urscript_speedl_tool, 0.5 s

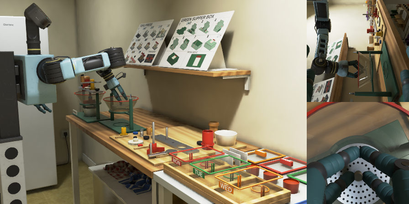R -174 287 1864, 51 86 3, 8 -1 -100, 0, tips 18 -4 131, 19 9 131, -19 13 131, -19 -12 131. L -622 293 1903, 73 -3 -68, 4 100 -1, 112, tips 19 66 131, 19 -66 131, -19 -66 131, -19 66 131. Base. Camera 448, 0 16 99, 100 1 0

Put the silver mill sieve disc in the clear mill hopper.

speedl(in_tool([-0.009, 0.000, 0.017, 0.02, 0.01, -0.01]), a=5) # right
rq_move(255) # right
set_thumb([0.000, 0.000, 0.000]) # right
set_index([0.000, 0.000, 0.000]) # right
set_middle([0.000, 0.000, 0.000]) # right
set_ring([0.000, 0.000, 0.000]) # right
speedl(in_tool([0.000, 0.000, 0.000, 0.00, 0.00, 0.00]), a=5) # left
rq_move(0) # left
set_thumb([0.000, 0.000, 0.000]) # left
set_index([0.000, 0.000, 0.000]) # left
set_middle([0.000, 0.000, 0.000]) # left
set_ring([0.000, 0.000, 0.000]) # left
set_base([0.000, 0.000, 0.000])
